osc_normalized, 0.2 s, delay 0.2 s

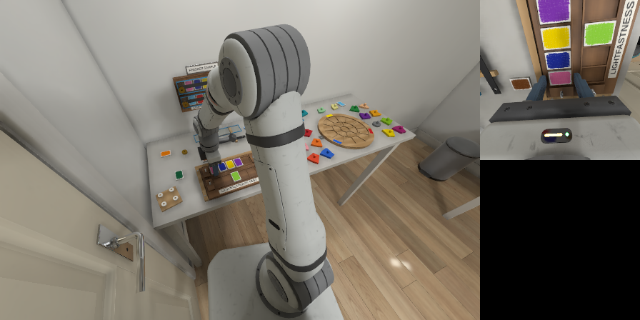R 484 175 856, 1 0 -100, -97 -23 -1, 55. Base. Camera 1 138 1444, 65 -10 -75, -15 -99 0

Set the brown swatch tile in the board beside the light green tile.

[0.184, 0.079, 0.087, 0.000, 0.000, 0.000, 0.00, 0.000, 0.000, 0.000]
